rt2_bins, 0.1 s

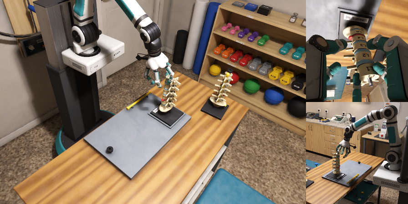R 549 7 256, 24 16 -96, 72 64 29, 68, tips 0 -42 147, 39 -13 147, 25 34 147, -24 34 146, -40 -13 146. Base. Camera 943 -790 921, -35 65 -68, 84 54 8

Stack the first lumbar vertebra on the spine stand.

0 127 127 128 128 128 128 118 128 125 128 131 127 128 130 131 128 125 131 128 125 127 128 128 128 128
